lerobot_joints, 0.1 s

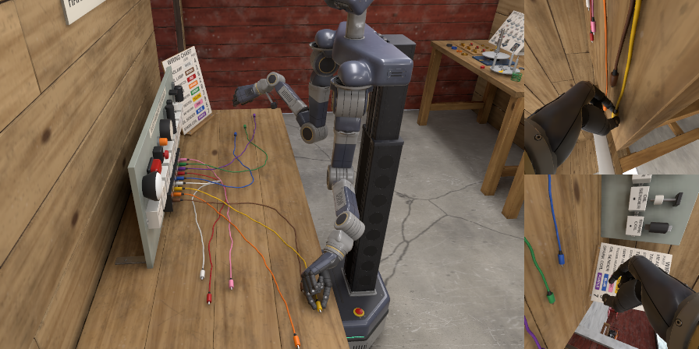R joints 0 7 51 114 25 -67 -96, 422 -489 971, 33 -69 -64, 90 43 0, 13, tips 15 27 124, 15 67 125, 6 43 74, -10 40 66, -21 40 59. L joints 78 -2 4 92 44 -45 -116, 224 630 832, -3 77 -64, -100 -4 0, 3, tips 15 -34 124, 16 -58 125, 7 -44 67, -10 -40 59, -21 -40 54. Torso joints 635. Base. Camera 424 1415 1733, -5 -85 -52, -100 6 0
{"right_j1.pos": -0.2, "right_j2.pos": 7.2, "right_j3.pos": 51.5, "right_j4.pos": 113.6, "right_j5.pos": 25.2, "right_j6.pos": -66.7, "right_j7.pos": -95.7, "right_grip.pos": 13, "right_thumb_x.pos": 14.9, "right_thumb_y.pos": 27.3, "right_thumb_z.pos": 124.4, "right_index_x.pos": 15.4, "right_index_y.pos": 66.6, "right_index_z.pos": 125.2, "right_middle_x.pos": 6.1, "right_middle_y.pos": 43.3, "right_middle_z.pos": 74.3, "right_ring_x.pos": -10.3, "right_ring_y.pos": 39.9, "right_ring_z.pos": 65.9, "right_little_x.pos": -21.3, "right_little_y.pos": 39.6, "right_little_z.pos": 59.4, "left_j1.pos": 78.0, "left_j2.pos": -2.1, "left_j3.pos": 4.3, "left_j4.pos": 92.2, "left_j5.pos": 43.7, "left_j6.pos": -44.7, "left_j7.pos": -116.3, "left_grip.pos": 3, "left_thumb_x.pos": 14.9, "left_thumb_y.pos": -33.6, "left_thumb_z.pos": 123.9, "left_index_x.pos": 15.8, "left_index_y.pos": -58.1, "left_index_z.pos": 125.5, "left_middle_x.pos": 6.7, "left_middle_y.pos": -44.1, "left_middle_z.pos": 66.6, "left_ring_x.pos": -9.7, "left_ring_y.pos": -40.2, "left_ring_z.pos": 58.8, "left_little_x.pos": -21.3, "left_little_y.pos": -39.7, "left_little_z.pos": 53.6, "t1.pos": 635.1, "forward.pos": 0.0, "left.pos": 0.0, "turn_left.pos": 0.0}

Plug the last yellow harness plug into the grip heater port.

{"right_j1.pos": -0.2, "right_j2.pos": 7.2, "right_j3.pos": 51.5, "right_j4.pos": 113.6, "right_j5.pos": 25.2, "right_j6.pos": -66.7, "right_j7.pos": -95.7, "right_grip.pos": 13, "right_thumb_x.pos": 15.0, "right_thumb_y.pos": 27.1, "right_thumb_z.pos": 124.4, "right_index_x.pos": 15.2, "right_index_y.pos": 65.9, "right_index_z.pos": 125.1, "right_middle_x.pos": 5.7, "right_middle_y.pos": 43.7, "right_middle_z.pos": 74.0, "right_ring_x.pos": -10.3, "right_ring_y.pos": 39.8, "right_ring_z.pos": 65.8, "right_little_x.pos": -21.0, "right_little_y.pos": 39.6, "right_little_z.pos": 59.4, "left_j1.pos": 77.9, "left_j2.pos": -2.2, "left_j3.pos": 4.3, "left_j4.pos": 92.6, "left_j5.pos": 43.4, "left_j6.pos": -44.9, "left_j7.pos": -115.9, "left_grip.pos": 0, "left_thumb_x.pos": 15.9, "left_thumb_y.pos": -39.8, "left_thumb_z.pos": 122.2, "left_index_x.pos": 16.8, "left_index_y.pos": -52.0, "left_index_z.pos": 123.5, "left_middle_x.pos": 6.7, "left_middle_y.pos": -44.1, "left_middle_z.pos": 64.4, "left_ring_x.pos": -9.7, "left_ring_y.pos": -41.2, "left_ring_z.pos": 57.5, "left_little_x.pos": -21.2, "left_little_y.pos": -40.5, "left_little_z.pos": 52.2, "t1.pos": 635.1, "forward.pos": 0.0, "left.pos": 0.2, "turn_left.pos": 0.0}
